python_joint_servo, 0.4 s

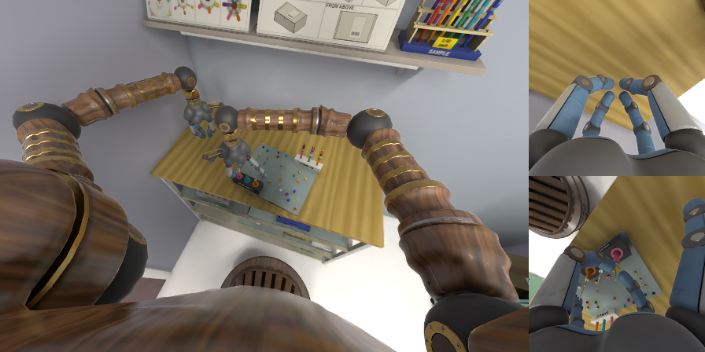R joints 0 79 -94 94 78 -86 103, 532 222 955, 1 1 -100, 99 -15 1, 14, tips 0 -17 163, 132 0 168, 0 17 163, -132 0 168. L joints 61 84 -98 89 84 -82 101, 715 444 961, 0 0 -100, -32 -95 0, 19, tips 0 20 179, 20 0 179, 0 -19 179, -19 0 179. Torso joints 382. Base. Camera 106 18 1613, 53 10 -84, 19 -98 0
right.servo_j([-0.008, 1.384, -1.646, 1.636, 1.368, -1.502, 1.803])
right.gripper.move(0.014)
right.move_thumb(0.000, -0.017, 0.163)
right.move_index(0.132, 0.000, 0.168)
right.move_middle(0.000, 0.017, 0.163)
right.move_ring(-0.132, 0.000, 0.168)
left.servo_j([1.058, 1.473, -1.712, 1.562, 1.472, -1.426, 1.767])
left.gripper.move(0.019)
left.move_thumb(0.000, 0.020, 0.179)
left.move_index(0.020, 0.000, 0.179)
left.move_middle(0.000, -0.019, 0.179)
left.move_ring(-0.019, 0.000, 0.179)
torso.move(0.382)
base.move(0.000, 0.000, 0.000)

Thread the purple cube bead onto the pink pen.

right.servo_j([-0.005, 1.396, -1.628, 1.648, 1.380, -1.521, 1.808])
right.gripper.move(0.018)
right.move_thumb(0.000, -0.018, 0.163)
right.move_index(0.145, 0.000, 0.158)
right.move_middle(0.000, 0.019, 0.163)
right.move_ring(-0.145, 0.000, 0.158)
left.move_ring(-0.020, 0.000, 0.179)
